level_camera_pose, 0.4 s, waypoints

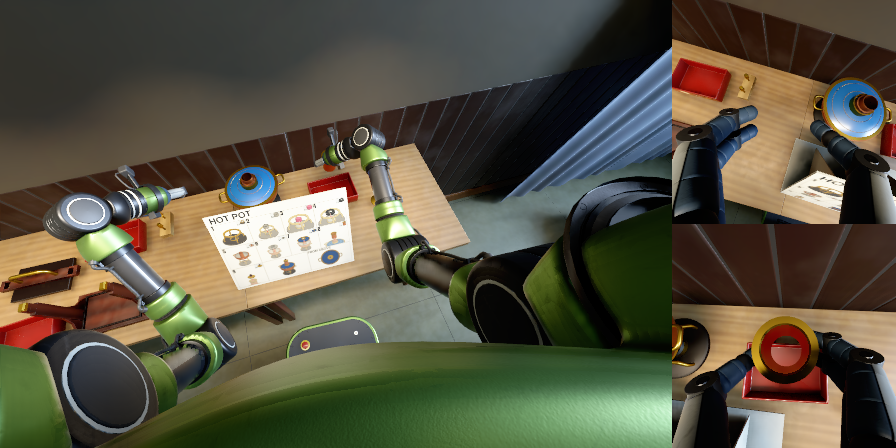R -24 726 614, -23 83 52, 91 -1 42, 41, tips 0 -29 144, 12 30 146, -12 30 146. L -453 585 357, -27 82 51, 88 0 47, 58, tips 0 38 146, 12 -37 147, -12 -37 147. Base. Camera 907, 0 90 44, 100 0 0
R494681403477583552591499542041t500500500i500500500m500500500 L387646339473582551588500547058t500500500i500500500m500500500 B500500500

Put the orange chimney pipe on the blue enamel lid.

R454666392469583546582499557027t500514496i500486497m500488497
